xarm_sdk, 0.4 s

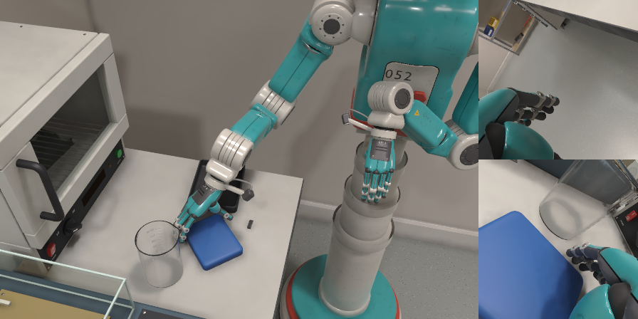R 344 -319 12, 11 14 -98, 69 -72 -2, 63, tips 10 -20 74, 14 81 75, 2 82 76, -8 82 73, -19 78 61. L 203 -41 70, -4 0 -100, -100 0 4, 63, tips 10 8 81, 14 -69 82, 3 -70 83, -8 -70 80, -19 -69 68. Camera 845 -122 671, -72 -19 -67, -25 97 -1
right.set_servo_cartesian([343.8, -318.7, 12.3, -178.7, -10.2, 43.3])
right.set_gripper_position(850)
right.move_thumb(9.6, -19.7, 74.3)
right.move_index(13.5, 81.1, 75.0)
right.move_middle(2.5, 82.0, 75.6)
right.move_ring(-8.4, 81.7, 72.9)
right.move_little(-19.0, 77.6, 60.6)
left.set_servo_cartesian([203.4, -41.4, 69.6, 177.9, -0.1, -90.0])
left.set_gripper_position(850)
left.move_thumb(10.0, 7.6, 81.3)
left.move_index(13.9, -69.4, 82.1)
left.move_middle(2.6, -69.7, 82.7)
left.move_ring(-8.3, -70.2, 80.2)
left.move_little(-18.6, -68.7, 67.6)

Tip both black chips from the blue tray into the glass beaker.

right.set_servo_cartesian([343.4, -318.9, 10.0, -178.9, -10.0, 43.3])
right.move_thumb(9.5, -16.2, 76.7)
right.move_index(13.6, 75.6, 78.5)
right.move_middle(2.5, 76.0, 79.1)
right.move_ring(-8.3, 76.2, 76.4)
right.move_little(-18.7, 73.2, 64.0)
left.set_servo_cartesian([203.4, -41.4, 69.5, 177.8, -0.1, -90.0])
